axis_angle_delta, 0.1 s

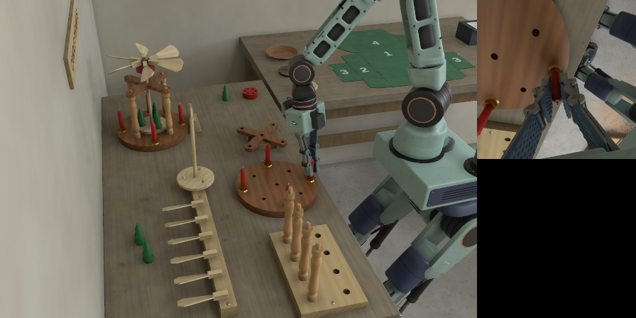R 323 -47 67, -10 18 -98, -87 -50 0, 13. Base. Camera 823 1000 900, -22 -79 -58, -96 27 -1

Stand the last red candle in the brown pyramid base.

position: 0.0 0.0 0.0; gripper: 2.8
base: 0.0 0.0 0.0
